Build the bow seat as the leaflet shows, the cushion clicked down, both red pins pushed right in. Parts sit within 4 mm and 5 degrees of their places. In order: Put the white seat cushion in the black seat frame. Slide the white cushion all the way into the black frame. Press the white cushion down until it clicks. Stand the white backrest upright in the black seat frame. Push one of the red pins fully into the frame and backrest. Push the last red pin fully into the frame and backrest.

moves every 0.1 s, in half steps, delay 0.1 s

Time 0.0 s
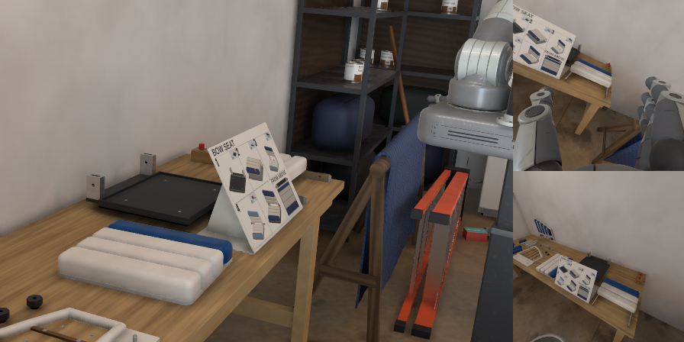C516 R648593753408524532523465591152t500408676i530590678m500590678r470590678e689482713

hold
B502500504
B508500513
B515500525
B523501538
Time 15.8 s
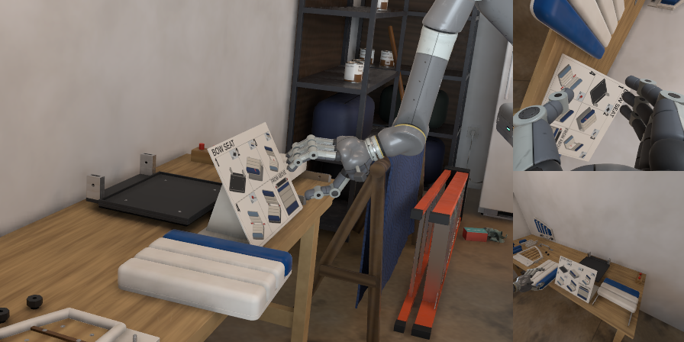C516 R538617636410544506456414474088t500444676i530554678m500554678r470554678e613490615

R512572469487470523500
R510578471483470521500
R507582478481470519500
R503588480479470517500
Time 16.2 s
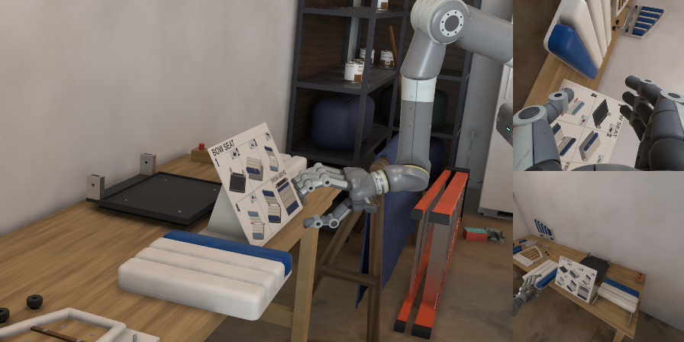C516 R541633629406529482476406478088t500444676i530554678m500554678r470554678e599517621

R499592482479472515500
R497600486477472516500
R495600490477474514500e494648559
R496586494481478509500
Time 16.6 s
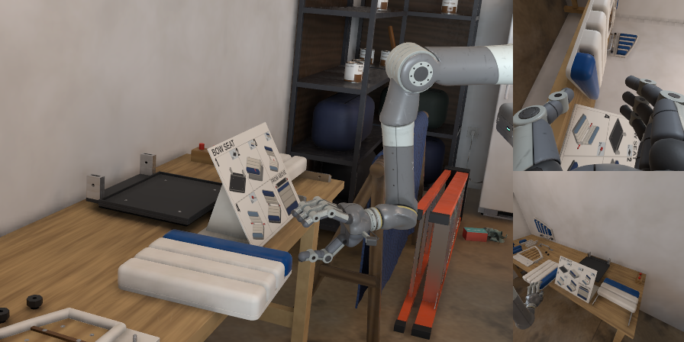C516 R540654624409513460490401491088t500443676i530554678m500554678r470554678e594548635

R496564494486484507500
R496536500492492505500
hold
hold
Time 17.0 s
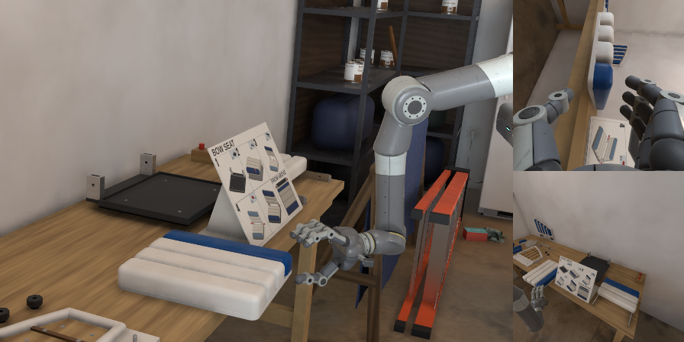C516 R540663623412506452494400497088t500443676i530554678m500554678r470554678e596561640

hold
hold
hold
R481498491
R463498480
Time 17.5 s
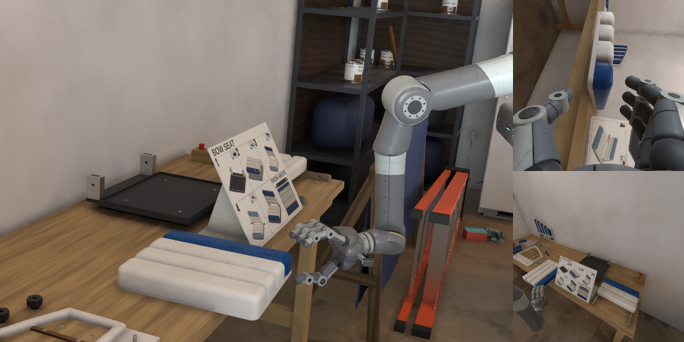C516 R540663623412507452494400497088t500443676i530554678m500554678r470554678e596561639

R452498475
R452500473e506498468
R450500473e508502465
R450500473
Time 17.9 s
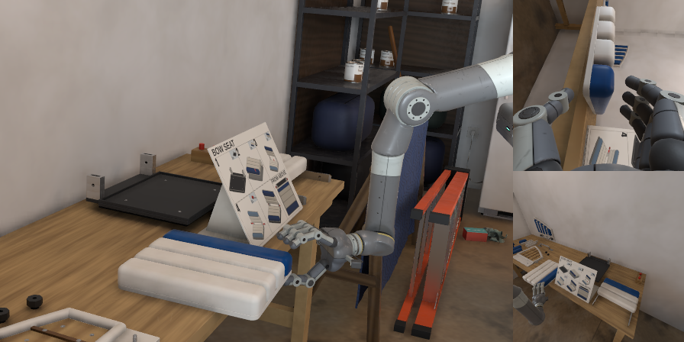C516 R530662619413507452494400497088t500443676i530554678m500554678r470554678e597561635

R454500475
R463498478
R477498487
hold
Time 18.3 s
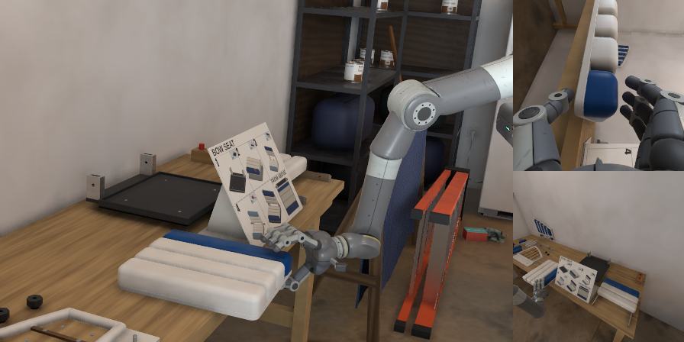C516 R520662613413506452494400497088t500443676i530554678m500554678r470554678e598562629

hold
Rt500504500i500496500m500496500r500496500
Ri500495500m500495500r500495500
Rt500504500i500495500m500495500r500495500
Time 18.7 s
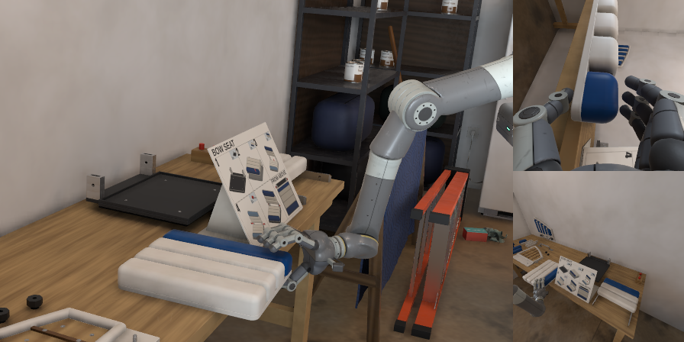C516 R519662613412507452494400497085t500445676i530553678m500553678r470553678e598562629

Rt500504500i500495500m500495500r500495500
Rt500504500i500495500m500495500r500495500
Rt500504500i500495500m500495500r500495500
Rt500505500i500495500m500495500r500495500
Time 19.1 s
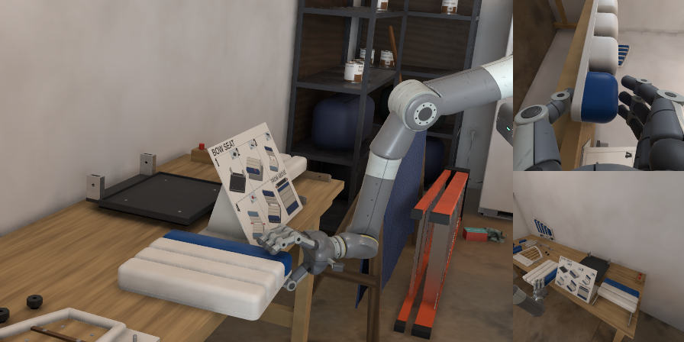C516 R519662613412507452494400497073t500450676i530546678m500546678r470546678e598562629

Rt500505500i500495500m500495500r500495500
Rt500505500i500495500m500495500r500495500
Rt500505500i500495500m500495500r500495500
Rt500505500i500495500m500495500r500495500
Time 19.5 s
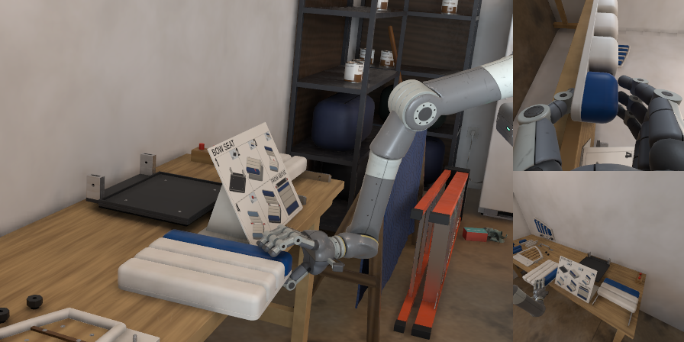C516 R519662613412507452494400497062t500455676i530540678m500540678r470540678e598562629

Rt500505500i500495500m500495500r500495500
Rt500505500i500495500m500495500r500495500
Rt500506500i500495500m500500499r500501500
Rt500506500i500495500m500501500r500501500
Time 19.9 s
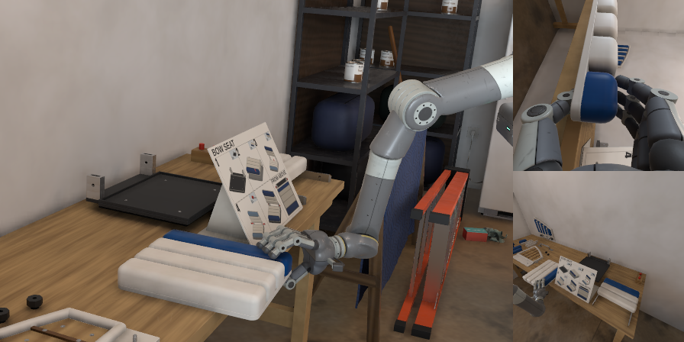C516 R519662613412507452494400497054t500460676i530534678m500537678r470537678e598562629

Rt500500499i500495500
Ri500495500
Ri500495500
Rt500509498i500497499m500496499r500496499
Rt500524494i500491497m500489498r500488498
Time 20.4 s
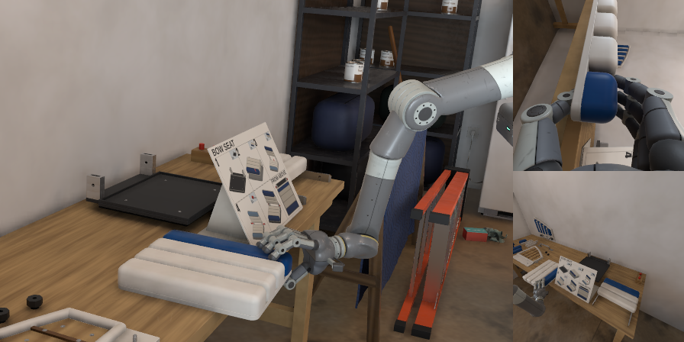C516 R519662613412507452494400497054t500461676i530530678m500537678r470537678e598562629

Rt500537487i500484494m500482495r500482495
Rt500538485i500481494m500481495r500481495
R500496500t500537485i500480494m500481495r500480495
R500486500t500535486m500481495
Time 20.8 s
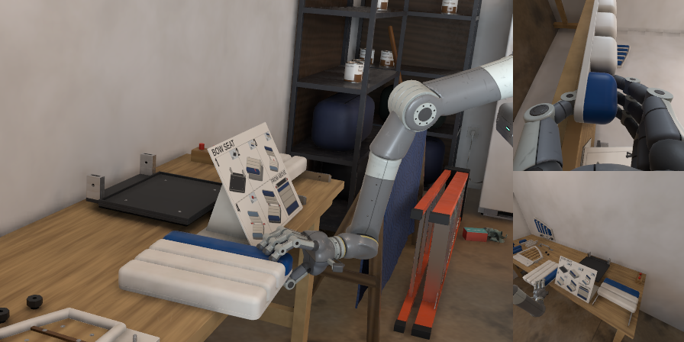C516 R520663613412507452494400497044t500467674i530528677m500534677r470534677e598562629

R500474500
R500460500498500504500
R500450500495500510500
R498438500491500515500e491476517
